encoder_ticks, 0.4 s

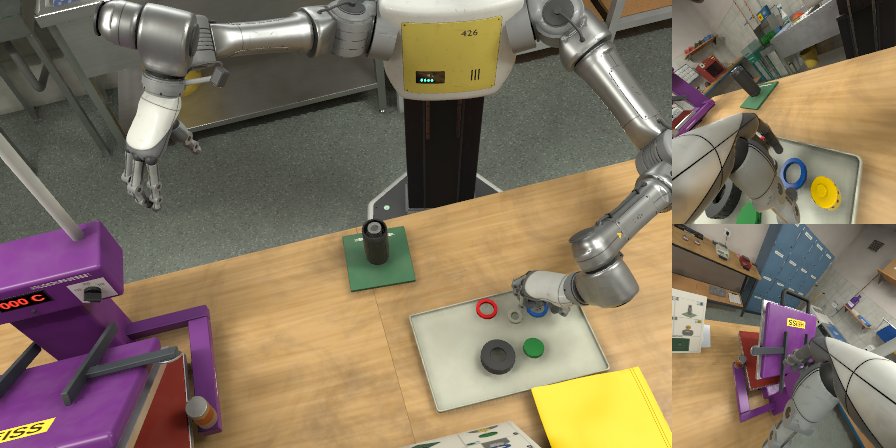R joints 101 79 -49 65 -113 106 -150, 629 -479 504, 0 0 -100, 87 -50 0, 104, tips 9 -10 133, 25 112 135, 7 113 135, -11 113 131. L joints 58 44 -44 86 105 -88 -67, 639 165 30, 0 0 -100, 42 91 0, 35, tips 14 -15 125, 16 -85 127, 7 -47 80, -11 -43 72. Torso joints 725. Camera 1267 -87 1321, -54 -12 -83, -4 99 -12
3198,2944,1496,2785,768,3253,343,104,9,-10,133,25,112,135,7,113,135,-11,113,131,2713,2550,1544,3028,3242,1041,1287,35,14,-15,125,16,-85,127,7,-47,80,-11,-43,72,725

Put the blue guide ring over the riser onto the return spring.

3198,2943,1496,2785,768,3253,343,104,9,-10,133,25,112,135,7,113,135,-11,113,131,2705,2546,1540,3026,3234,1048,1282,34,13,-16,126,17,-86,127,6,-47,81,-11,-43,72,725
